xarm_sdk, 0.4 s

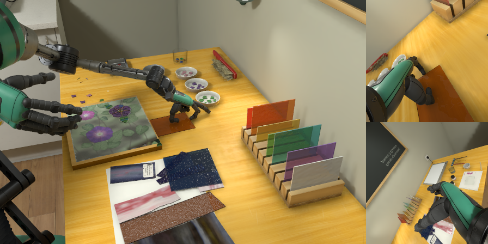R 491 18 453, 33 90 -30, 88 -40 -25, 96, tips 15 -12 123, 21 106 124, 4 106 125, -13 107 122, -28 104 102. L 414 614 -1, -2 -4 -100, -65 -75 5, 79, tips 16 -21 106, 16 -76 108, 4 -153 102, -10 -40 66, -21 -39 59. Camera 1001 -409 816, -41 71 -57, 87 49 -2
right.set_servo_cartesian([491.5, 17.6, 453.2, -140.7, -67.2, 28.5])
right.set_gripper_position(850)
right.move_thumb(14.9, -12.0, 123.1)
right.move_index(21.1, 105.6, 124.2)
right.move_middle(3.9, 106.3, 125.3)
right.move_ring(-12.5, 106.7, 121.6)
right.move_little(-28.1, 104.4, 102.2)
left.set_servo_cartesian([414.4, 614.3, -1.4, 177.3, -0.7, -40.9])
left.set_gripper_position(698)
left.move_thumb(16.1, -20.8, 106.3)
left.move_index(16.5, -76.1, 108.3)
left.move_middle(4.5, -153.3, 101.8)
left.move_ring(-9.8, -40.3, 66.0)
left.move_little(-21.4, -39.1, 59.4)

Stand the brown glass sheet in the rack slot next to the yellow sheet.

right.set_servo_cartesian([491.2, 17.5, 453.5, -140.7, -67.3, 28.5])
left.set_servo_cartesian([412.3, 612.6, 0.1, 177.2, -0.7, -40.9])
left.set_gripper_position(680)
left.move_thumb(16.2, -20.9, 106.3)
left.move_index(16.8, -73.0, 107.8)
left.move_ring(-9.9, -41.0, 65.9)
left.move_little(-21.2, -39.2, 59.4)
